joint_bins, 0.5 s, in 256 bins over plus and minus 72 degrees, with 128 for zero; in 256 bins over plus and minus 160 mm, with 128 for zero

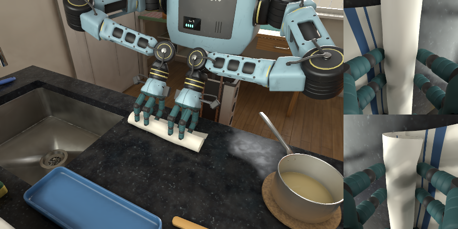R joints 87 29 -114 131 40 -85 -66, 387 -68 31, 52 -3 -85, -85 4 -52, 35, tips 18 -25 131, 19 26 131, -19 26 131, -19 -25 131. L joints 71 33 -101 130 32 -89 -81, 393 57 31, 53 -2 -84, 84 -4 54, 35, tips 18 25 131, 19 -26 131, -19 -25 131, -19 24 131. Torso joints 765. Base. Camera 881 293 485, -72 -39 -58, -48 88 1

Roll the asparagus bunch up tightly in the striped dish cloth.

130 133 146 102 190 139 84 121 128 115 130 128 144 130 128 144 130 128 112 130 132 124 148 99 191 130 94 122 128 141 129 128 112 130 128 112 130 128 144 130 128 128 128 128
